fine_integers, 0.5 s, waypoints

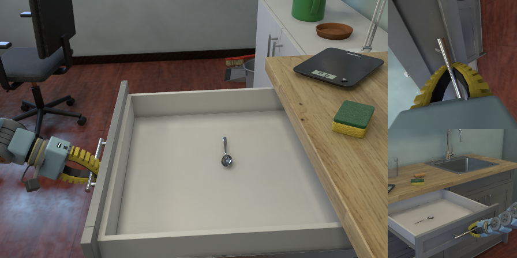R 457 -165 27, 3 -87 -49, -1 49 -87, 0. Base. Camera -260 -379 601, 84 -1 -54, -3 -100 -3
45728,-16471,2669,-310,26958,-15702,0,0,0,0

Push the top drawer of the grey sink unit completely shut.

45695,-19272,2671,-384,27027,-15587,1700,-12,6,18
